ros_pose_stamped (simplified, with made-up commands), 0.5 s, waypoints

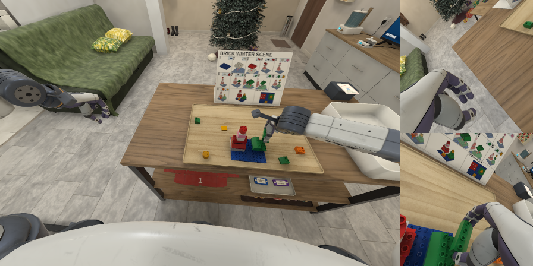R 522 -262 891, 0 0 -100, 94 -34 0, 57, tips 15 12 124, 24 84 125, 6 84 125, -10 42 56, -22 42 50. L 469 429 990, 0 0 -100, -99 17 0, 16, tips 15 -31 124, 24 -62 126, 6 -62 125, -10 -40 66, -22 -39 60. Base. Head 5 51. Camera 125 7 1367, 62 6 -78, 9 -100 0
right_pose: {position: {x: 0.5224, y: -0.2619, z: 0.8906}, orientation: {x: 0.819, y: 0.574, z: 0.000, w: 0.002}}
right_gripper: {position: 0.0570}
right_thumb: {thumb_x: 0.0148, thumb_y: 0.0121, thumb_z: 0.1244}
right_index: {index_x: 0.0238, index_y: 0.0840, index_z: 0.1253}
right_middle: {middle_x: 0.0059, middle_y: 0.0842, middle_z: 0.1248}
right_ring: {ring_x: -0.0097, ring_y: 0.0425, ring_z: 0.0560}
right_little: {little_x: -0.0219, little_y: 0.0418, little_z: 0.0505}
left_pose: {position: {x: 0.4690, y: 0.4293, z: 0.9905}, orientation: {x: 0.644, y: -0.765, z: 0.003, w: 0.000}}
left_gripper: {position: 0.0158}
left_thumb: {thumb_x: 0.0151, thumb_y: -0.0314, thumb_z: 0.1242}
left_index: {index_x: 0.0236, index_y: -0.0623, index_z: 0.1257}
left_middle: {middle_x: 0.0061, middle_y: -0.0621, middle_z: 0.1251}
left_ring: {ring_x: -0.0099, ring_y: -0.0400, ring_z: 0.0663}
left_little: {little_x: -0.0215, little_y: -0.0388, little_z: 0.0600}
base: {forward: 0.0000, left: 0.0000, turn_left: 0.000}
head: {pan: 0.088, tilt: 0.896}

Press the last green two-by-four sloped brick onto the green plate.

right_pose: {position: {x: 0.5005, y: -0.2600, z: 0.8691}, orientation: {x: 0.714, y: 0.700, z: 0.000, w: 0.000}}
right_gripper: {position: 0.0421}
right_thumb: {thumb_x: 0.0191, thumb_y: 0.0563, thumb_z: 0.1104}
right_index: {index_x: 0.0214, index_y: 0.0601, index_z: 0.1213}
right_middle: {middle_x: 0.0053, middle_y: 0.0612, middle_z: 0.1189}
right_ring: {ring_x: -0.0098, ring_y: 0.0426, ring_z: 0.0558}
right_little: {little_x: -0.0215, little_y: 0.0414, little_z: 0.0513}
left_pose: {position: {x: 0.4689, y: 0.4294, z: 0.9906}, orientation: {x: 0.644, y: -0.765, z: 0.002, w: 0.000}}
left_thumb: {thumb_x: 0.0154, thumb_y: -0.0317, thumb_z: 0.1245}
left_middle: {middle_x: 0.0061, middle_y: -0.0629, middle_z: 0.1257}
left_ring: {ring_x: -0.0099, ring_y: -0.0400, ring_z: 0.0664}
left_little: {little_x: -0.0214, little_y: -0.0394, little_z: 0.0597}
base: {forward: 0.0000, left: -0.0001, turn_left: 0.000}
